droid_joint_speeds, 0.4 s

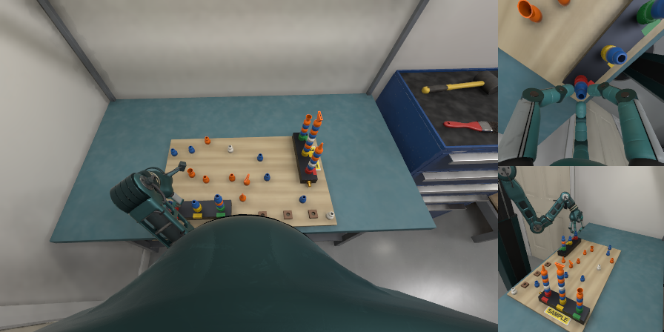R joints -48 12 125 -24 -102 -155, 358 240 113, 0 0 -100, -99 -17 0, 25, tips 0 -21 151, 18 10 150, -18 10 151. Torso joints 720. Base. Camera 98 -3 749, 51 -3 -86, -5 -100 0

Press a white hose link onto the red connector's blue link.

[0.43, 0.32, 0.05, 0.01, -0.31, -0.17, 0.69, 0.000, -0.014, 0.003, 0.012, 0.006, 0.001, -0.012, 0.006, 0.001, 0.000, 0.000, 0.000, 0.000]
